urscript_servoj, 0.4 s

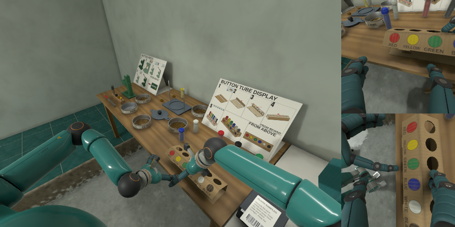R joints 86 112 -56 133 114 -53 81, 415 -255 77, 20 41 -89, 78 -61 -11, 126, tips 0 -75 146, 12 75 146, -12 74 146. L joints 122 19 -88 116 -146 95 7, 453 -153 46, 77 -25 -59, -42 -89 -17, 126, tips 0 73 146, 12 -74 147, -12 -74 147. Torso joints 348. Base. Camera 29 -306 646, 80 20 -57, 20 -98 -6
servoj([1.5057, 1.9623, -0.9783, 2.3177, 1.9948, -0.9271, 1.4072]) # right
rq_move(0) # right
set_thumb([0.000, -0.075, 0.146]) # right
set_index([0.012, 0.075, 0.146]) # right
set_middle([-0.012, 0.074, 0.146]) # right
servoj([2.1244, 0.3251, -1.5387, 2.0237, -2.5428, 1.6586, 0.1275]) # left
rq_move(0) # left
set_thumb([0.000, 0.073, 0.146]) # left
set_index([0.012, -0.074, 0.147]) # left
set_middle([-0.012, -0.074, 0.147]) # left
set_torso([0.348])
set_base([0.000, 0.000, 0.0000])

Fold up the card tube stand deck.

servoj([1.5045, 1.9587, -0.9802, 2.3135, 1.9978, -0.9298, 1.4059]) # right
set_index([0.012, 0.073, 0.147]) # right
set_middle([-0.012, 0.073, 0.147]) # right
servoj([2.2076, 0.3492, -1.4642, 1.9804, -2.4293, 1.6285, 0.0636]) # left
set_thumb([0.000, 0.075, 0.145]) # left
